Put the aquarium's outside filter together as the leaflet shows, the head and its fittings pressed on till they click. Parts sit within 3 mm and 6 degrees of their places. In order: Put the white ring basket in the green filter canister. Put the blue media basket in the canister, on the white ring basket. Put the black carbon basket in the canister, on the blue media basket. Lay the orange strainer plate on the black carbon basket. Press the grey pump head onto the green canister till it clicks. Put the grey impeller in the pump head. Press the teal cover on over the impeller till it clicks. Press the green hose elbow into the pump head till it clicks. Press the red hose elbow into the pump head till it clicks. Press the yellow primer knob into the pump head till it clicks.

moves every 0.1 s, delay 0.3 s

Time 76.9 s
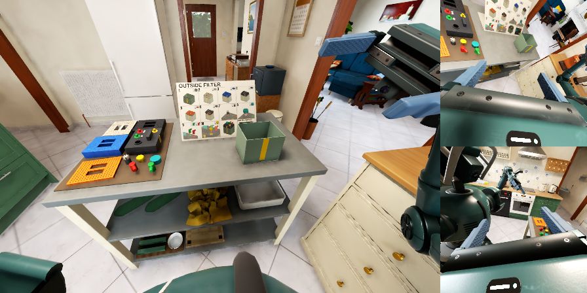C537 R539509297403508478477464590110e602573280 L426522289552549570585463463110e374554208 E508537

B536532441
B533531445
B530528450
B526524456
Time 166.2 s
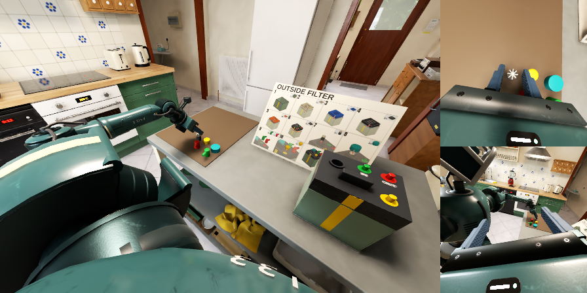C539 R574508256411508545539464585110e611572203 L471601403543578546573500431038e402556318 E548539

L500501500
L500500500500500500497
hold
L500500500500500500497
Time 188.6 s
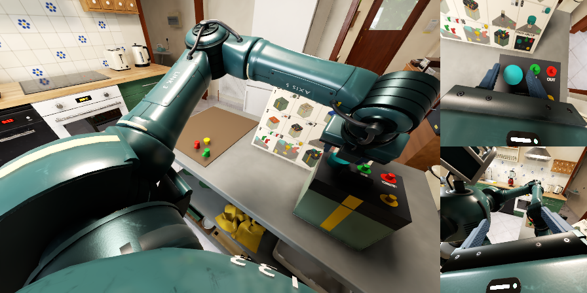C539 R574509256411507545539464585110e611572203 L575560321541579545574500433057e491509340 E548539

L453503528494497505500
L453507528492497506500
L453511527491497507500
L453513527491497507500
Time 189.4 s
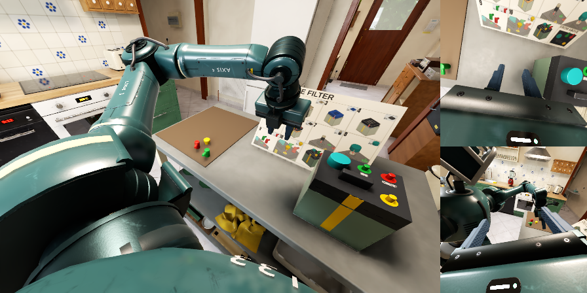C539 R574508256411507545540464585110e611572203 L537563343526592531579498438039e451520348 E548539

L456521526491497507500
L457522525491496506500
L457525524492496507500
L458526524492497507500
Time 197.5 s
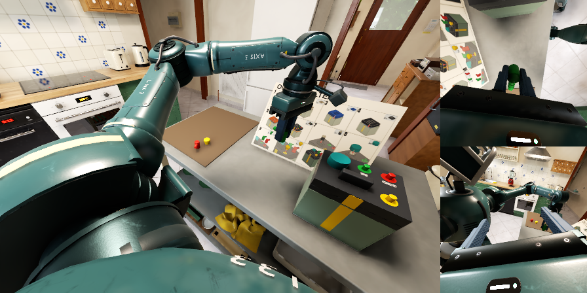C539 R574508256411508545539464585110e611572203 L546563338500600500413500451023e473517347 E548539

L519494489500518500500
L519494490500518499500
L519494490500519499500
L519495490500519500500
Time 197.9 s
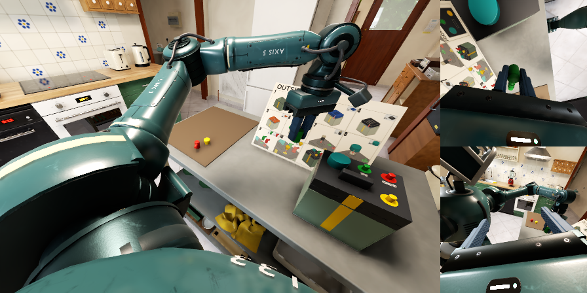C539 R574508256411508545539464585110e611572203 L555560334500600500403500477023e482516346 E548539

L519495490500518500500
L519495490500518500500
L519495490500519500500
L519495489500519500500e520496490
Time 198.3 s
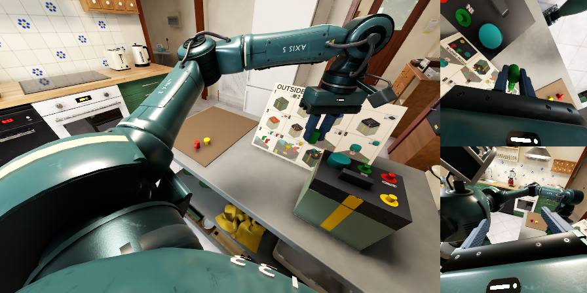C539 R574508256411508545539464585110e611572203 L563558330500600500400500505023e490515343 E548539

L520495489500518500500e520496489
L522496488500518499500e522496487
L525497486500518499500e524500485
L528498485500518500500e528502482
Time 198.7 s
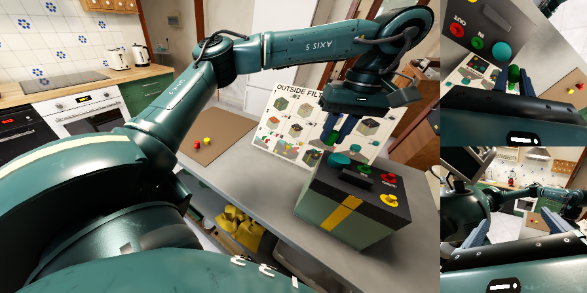C539 R574509256411508545539464585110e611572202 L571556325500600500405500533023e499515338 E548539

L533504482500517500500e532503478
L535510481501514499500
L526516486501509499500
L514518493500504500500
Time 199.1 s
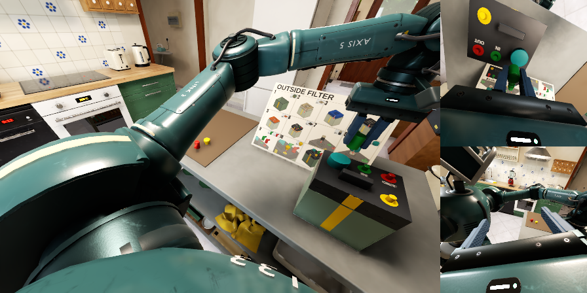C539 R574509256411508545539464585110e611572202 L583555319500600499417500556023e511515331 E548539

L504513498
hold
hold
hold
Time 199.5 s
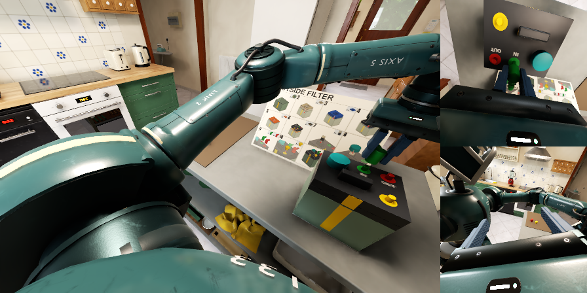C539 R574509256411508545539464585110e611572202 L591562315500600500422500563023e518518326 E548539

L499503499
L498507499500501500500
L498509499
L499508500
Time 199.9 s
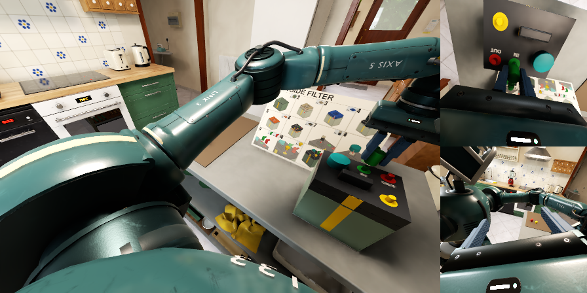C539 R574509256411508545539464585110e611572202 L591562315500600500422500563023e518518326 E548539

hold
L501501500
hold
hold
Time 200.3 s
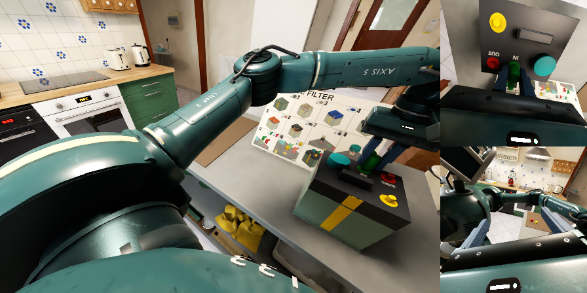C539 R574509256411508545539464585110e611572202 L590566314500600500423500564023e517520327 E548539

L500504500
L500508500
L500510500
L500510500
L500513500
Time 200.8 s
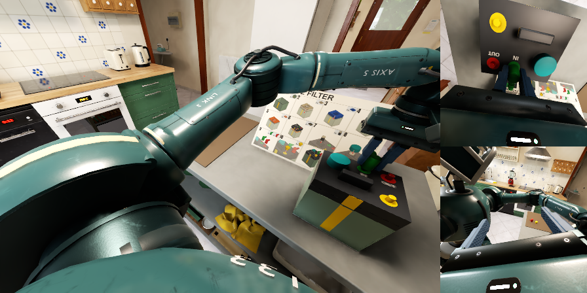C539 R574509256411508545539464585110e611572202 L590566314500600500423500564023e517520327 E548539

L499517500
L499520500
L499523500
hold
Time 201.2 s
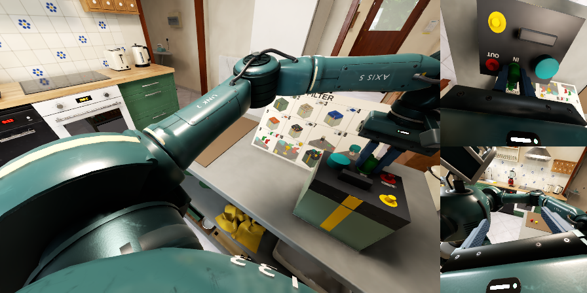C539 R574509256411508545539464585110e611573203 L591568314501600500423501564023e517521328 E548539

L500523500
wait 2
L500516500
L500510500
L500503500
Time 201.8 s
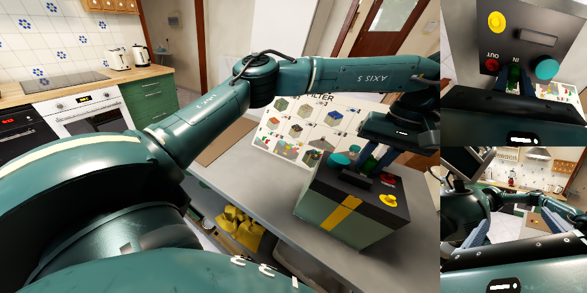C539 R574509256411508545539464584110e612573203 L591568315502600501423501564023e517522329 E548539

L500498500
L500497500
hold
hold
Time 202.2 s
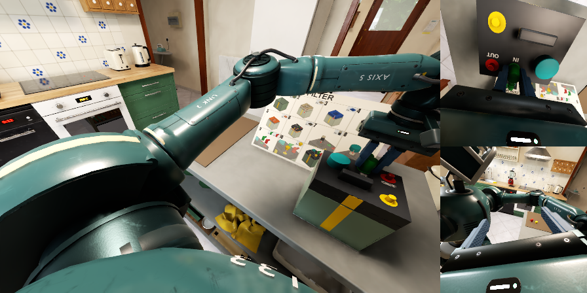C539 R574509256411508545539464585110e611572202 L590568314500600500423500564023e517521328 E548539

L500498500
L500499500500500500513
hold
hold
hold
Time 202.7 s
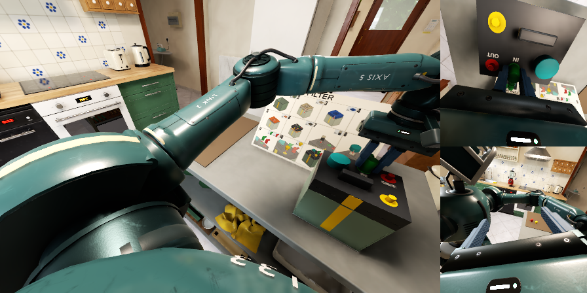C539 R574509256411508545539464585110e611572202 L590568314500600500423500564023e517521328 E548539

L500500499
L500490500
L499479501
L493472504500499500500
L485472509500496500500
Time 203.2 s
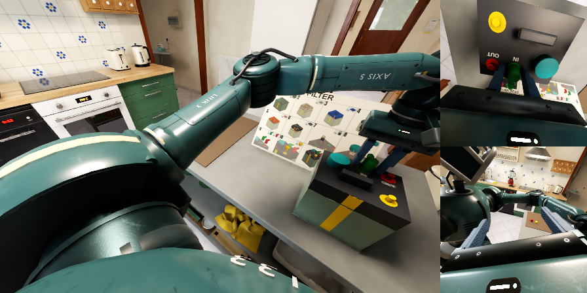C539 R574509256411508545539464585110e611572202 L590567314500600500423500564036e517521328 E548539

L474480517500490500500
L465491521500486500500
L466499521500483500500
L471502518499482501500
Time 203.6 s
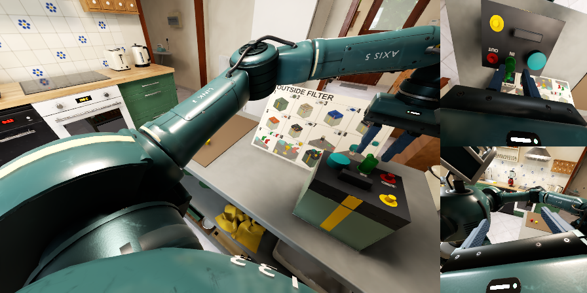C539 R574509256411507545539464585110e611572203 L587557316500600500421500562036e514516328 E548539

L476503515499482501500
L478504513500482500500e477498511
L480504512500481500500
L481504512500481501503
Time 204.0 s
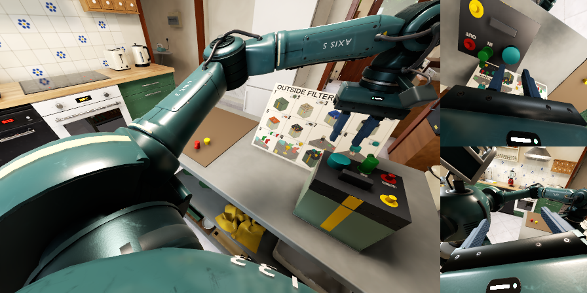C539 R574509256411507545540464585110e611572202 L572555325500600500408500538036e499515339 E548539

L482504511500482501500
L482505511500482500500
L482505511500482500500
L482505512500481500500
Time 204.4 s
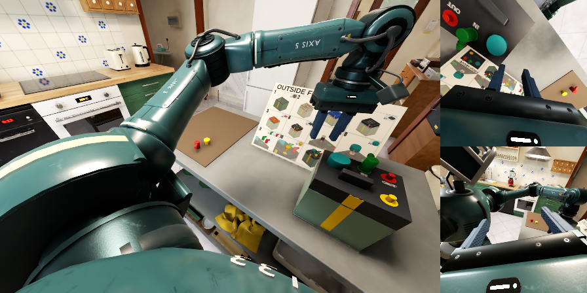C539 R574508256411508545540464585110e611572203 L563556330500600500401500511039e490515343 E548539

L482505511500481500500
L482505511500482500500
L482505511500482500500
L482506511500482501500
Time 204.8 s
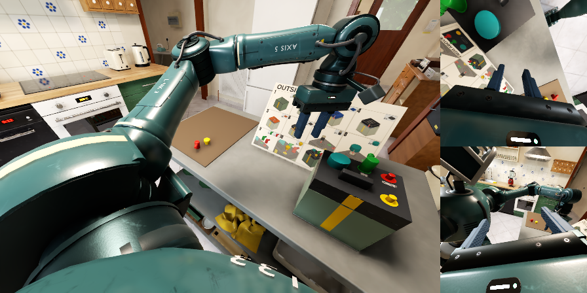C539 R574508256411507545539464585110e611572203 L556559335500600500401501484039e481516346 E548539

L482506511500481501500
L482506511500481500500e480499502
L482506511500482500500e480500502
L482506511500482500500
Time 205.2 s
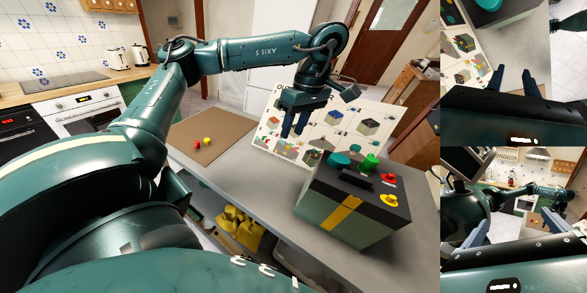C539 R574508256411508545539464585110e611572202 L548561340500600500409500458039e473518348 E548539

L482506511500482500500
L483506511500482500500
L483506511500481500500
L483506511500483500500
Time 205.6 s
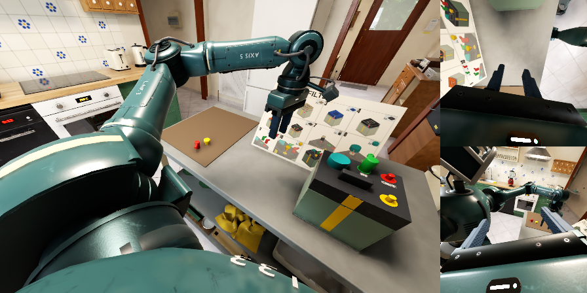C539 R574509256411508545539464585110e611572202 L540564344500600500425500434039e465519348 E548539

L489504507500489500500
hold
hold
hold
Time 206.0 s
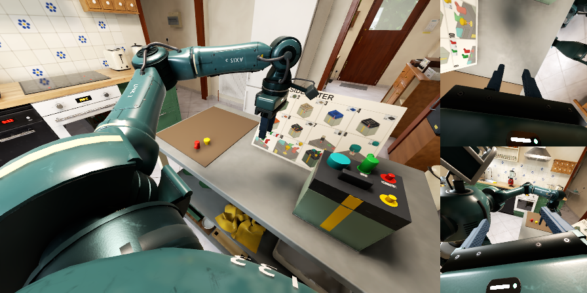C539 R574509256411508545539464585110e611572202 L533566349501600500444500417039e458521349 E548539

L493503504500493500500
L485505509500485500500
L482507511500482500500
L482507511500481500500
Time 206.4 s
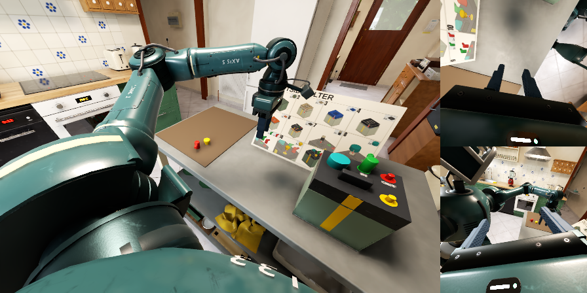C539 R574509256411508545539464585110e611572202 L532567349500600500446500416039e457521349 E548539

L483507511500481500500
L482507511500482501500
L482507511500482501500
L483507511500481500500e483502496
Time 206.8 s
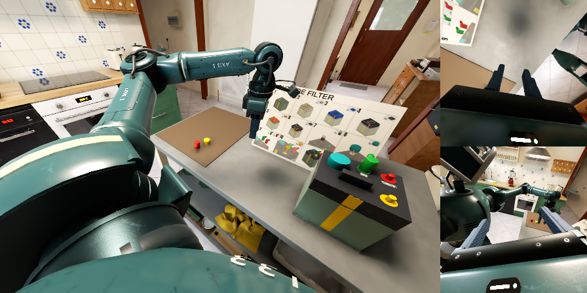C539 R574509256411508545539464585110e611572202 L525569354501600500471500404039e449524348 E548539

L483507511500481500500e484503496
L482507511500482500500
L482508511500482500500
L482508511500481500500
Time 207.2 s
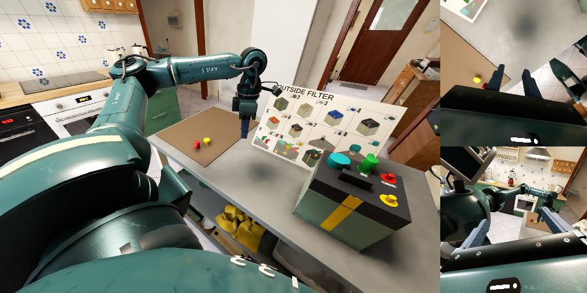C539 R574509256411508545539464585110e611572203 L517572358500600500498500400039e443526347 E548539

L483507510500481500500
L483507510500482500500
L483508511500482500500
L483508511500482500500
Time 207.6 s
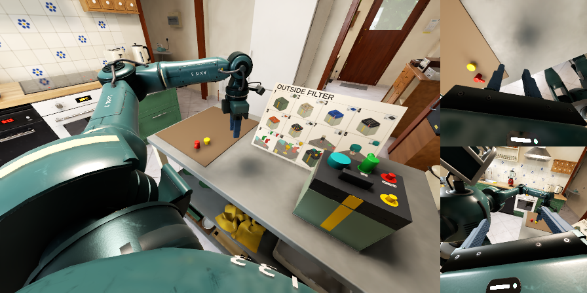C539 R574508256411508545539464585110e611572203 L509576363500600500526500403039e436529345 E548539

L483508511500482500500
L483508511500481501500
L483508511500481501500
L483508511500482500500
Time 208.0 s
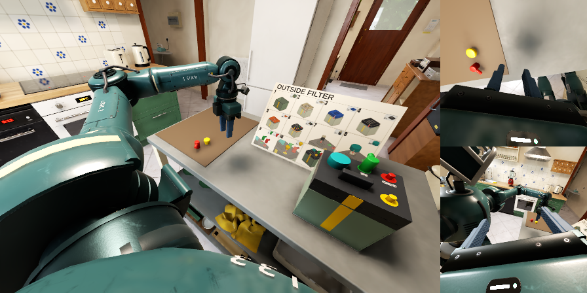C539 R574508256411508545539464585110e611572203 L502579368500600500551500414039e431532343 E548539

L483508511500482500500
L482509511500481500500
L481510511500481500500
L480510512500482500500
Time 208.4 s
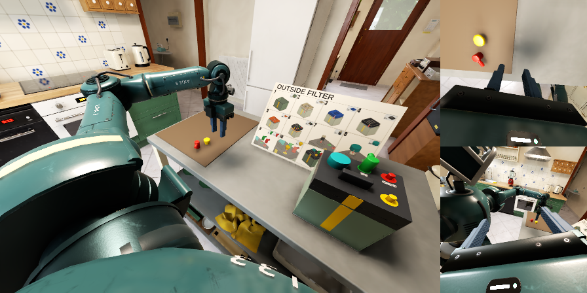C539 R574508256411508545539464585110e611572203 L495582372500600500570500429039e427534342 E548539

L478512514500482500500
L476514516501483500500
L471519518501484500500
L468523520500486500500
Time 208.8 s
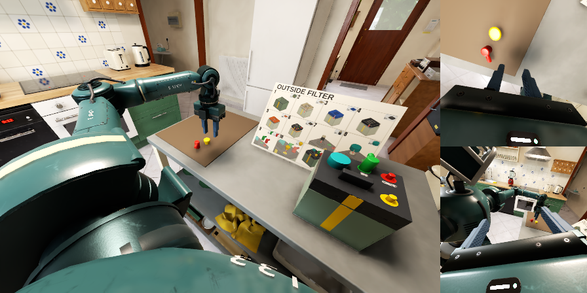C539 R574508256411508545539464585110e611572203 L487586376500600500587500451039e423537339 E548539

L474523516500491500500
L484519510500496500500
L493511504
hold
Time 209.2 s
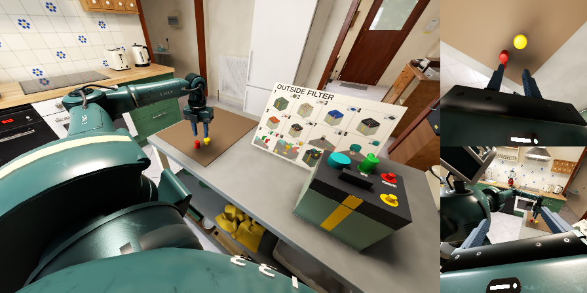C539 R574508256411508545539464585110e611572203 L473595385500600500597500475039e417541335 E548539

hold
hold
hold
L500500500500499500500
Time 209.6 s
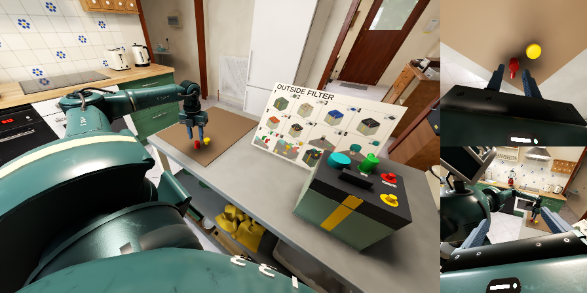C539 R574508256411508545539464585110e611572203 L470599386500600500597500477039e416541335 E548539

L500502500500498500500
L500505500500497500500
L500506500500497500500
L500506500500497500500
L500506499500497500500
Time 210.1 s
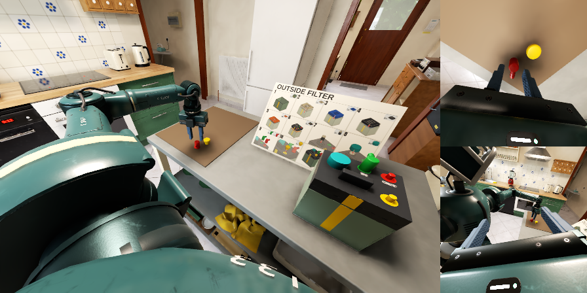C539 R574508256411508545539464585110e611572203 L470600386500600500598500480039e416541335 E548539

L501506499
L500506500500499500500
L500506500500499500500
L500506500500499500500
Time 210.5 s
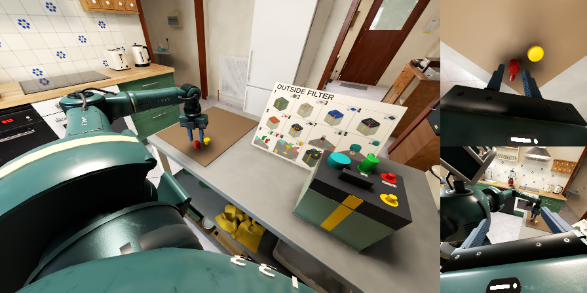C539 R574508256411508545539464585110e611572203 L471603386500600500599500483039e416541335 E548539

L500505500
L500505500
L500506500
L500506500
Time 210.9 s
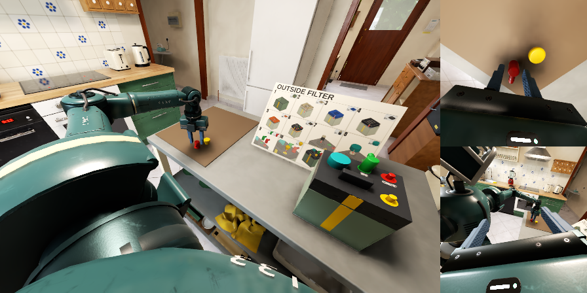C539 R574508256411508545539464585110e611572203 L471605386500600500599500485039e417541335 E548539

L500506500
L500506500
L500506500
L500505500
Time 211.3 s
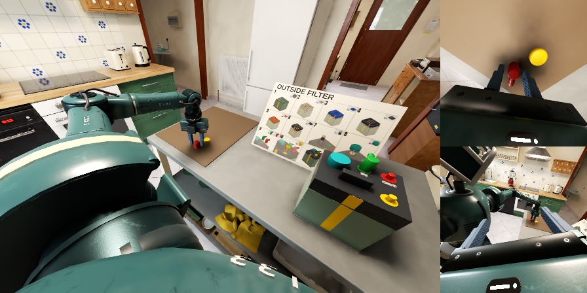C539 R574508256411508545539464585110e611572203 L471607386500600500599500485039e417541335 E548539

L500504500
hold
hold
L500499500500500500461
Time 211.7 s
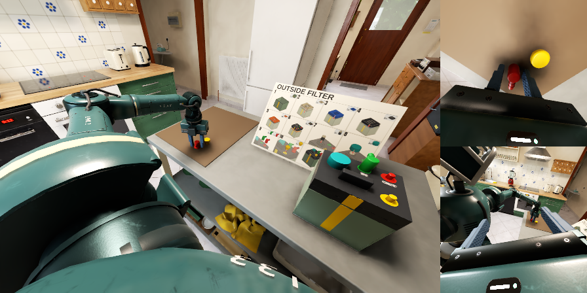C539 R574508256411508545539464585110e611572203 L470610386500600500599500485039e417541336 E548539

hold
hold
hold
hold
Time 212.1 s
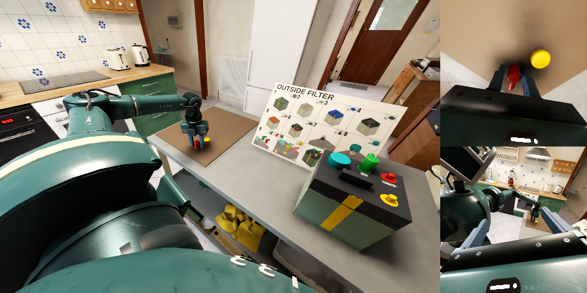C539 R574508256411508545539464585110e611572203 L470610386500600500599500484026e417541336 E548539

hold
L501489500
L504476499
L514465497500503500500
L525461495500507500500
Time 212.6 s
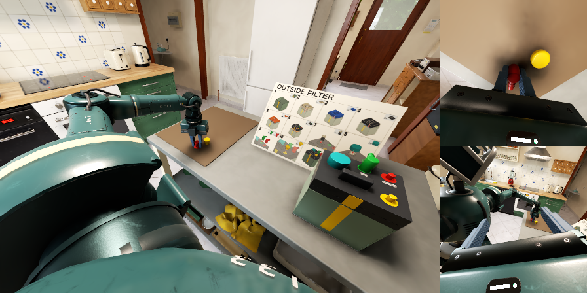C539 R574508256411508545539464585110e611572203 L470610386500600500599500485023e417541335 E548539

L533462493500512501500e518487511
L535467491500516501500e521485512
L532474491500518500500e519487511
L528479491500519500500e517490509
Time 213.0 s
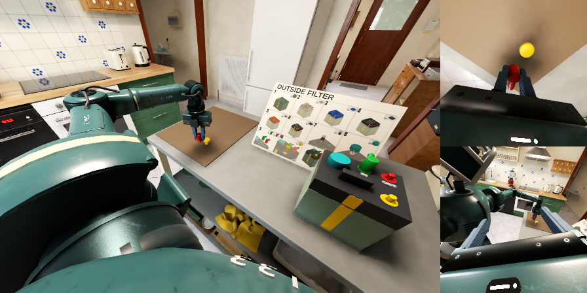C539 R574508256411508545539464585110e611572203 L476597385500600500598500480023e419540337 E548539

L525482492500519500500e516491508
L523484492500518500500e516489507
L522485492499518500500e515490506
L522486492499519499500
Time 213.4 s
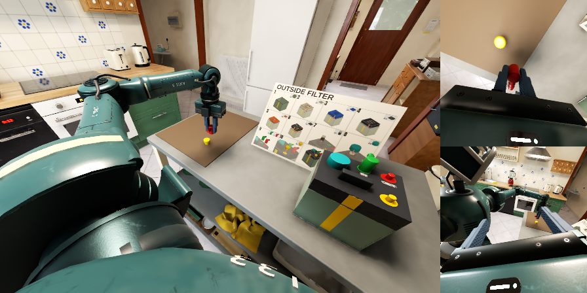C539 R574509256411508545539464585110e611572202 L490585382499600500590501455023e427535342 E548539

L521487492500519499500
L521487492500519500500
L521487492500519500500
L522487491500519500500
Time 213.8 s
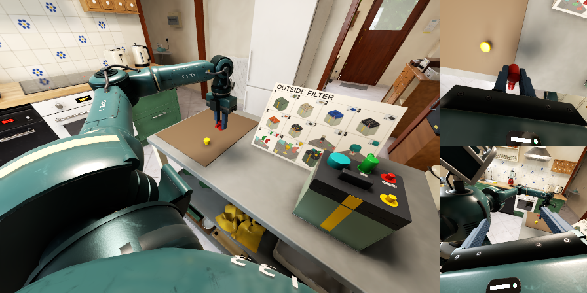C539 R574509256411508545539464585110e611572202 L501577378500600500571500430023e435530345 E548539

L521487491500518500500
L521487491500518500500
L521488490500519500500
L521488489500519500500
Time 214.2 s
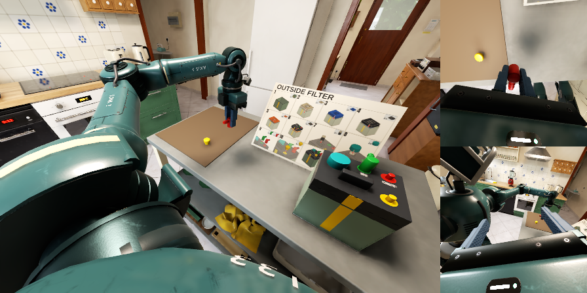C539 R574509256411508545539464585110e611572202 L510572374500600500549500413023e442526347 E548539

L521488490500519500500
L522489490500519500500e518490501
L522489489500519500500e518489500
L521488489500518500500
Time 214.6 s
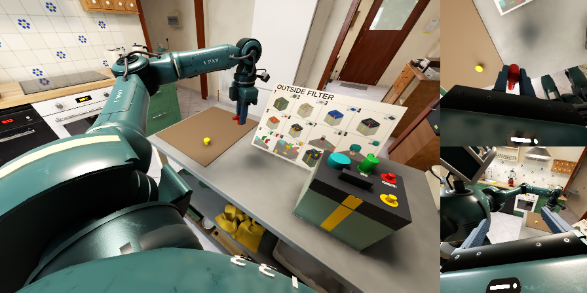C539 R574509256411508545539464585110e611572202 L519566370500600500523500403023e450523348 E548539

L520488488500518500500
L521489488500519500500
L521489488500519499500
L521490488500519499500
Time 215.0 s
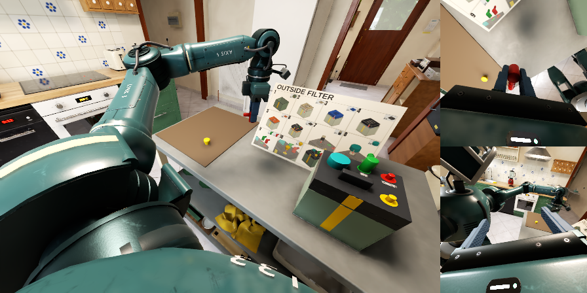C539 R574509256411508545539464585110e611572202 L529561365500600500495500400023e458519348 E548539

L521490488500519500500
L521490487500518500500
L521490487500518500500
L520490487500519500500
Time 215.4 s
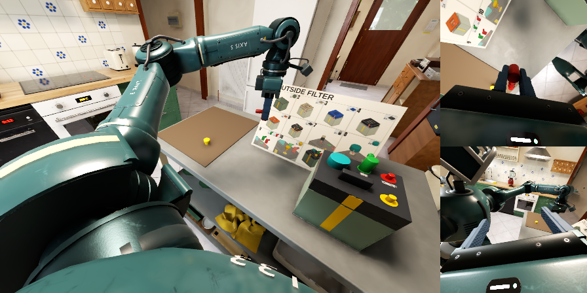C539 R574509256411508545539464585110e611572202 L538557360500600500466500406023e467517348 E548539

L520490487500519500500
L521490486500519500500
L521491486500519500500
L520492485500519500500e520491492
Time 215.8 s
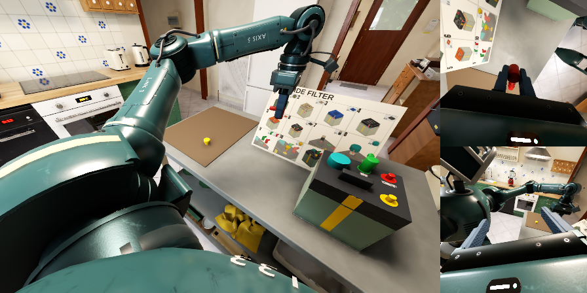C539 R574509256411508545539464585110e611572202 L546553355500600500445500417023e473515347 E548539

L520491485500518500500e520493492
L520491485500518499500e521495492
L521493485500519500500
L520493485500519500500
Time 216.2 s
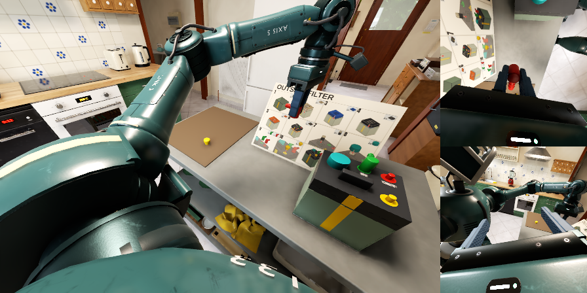C539 R574509256411508545539464585110e611572202 L556548348500600500421500438023e485512343 E548539

L520493484500519500500
L520493484500518499500
L520494483500518500500
L520494483500519500500
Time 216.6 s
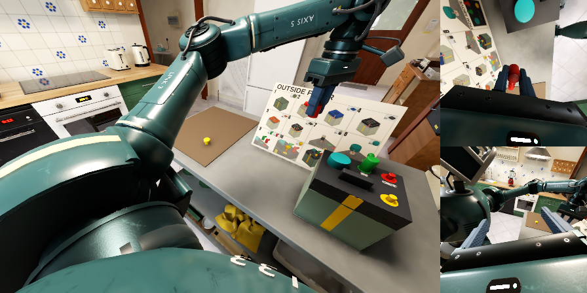C539 R574508256411508545539464585110e611572203 L565545342500600500407500463023e494510339 E548539

L520495483500519500500
L519496483500519499500
L519497482501519499500
L519497482501518500500
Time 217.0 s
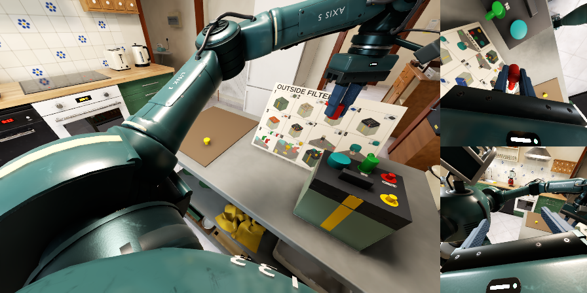C539 R574508256411508545539464585110e611572203 L572542336500600500401500487023e501509335 E548539

L519498481500518500500
L520500480500519500500
L520503479500519500500
L521506477500518500500
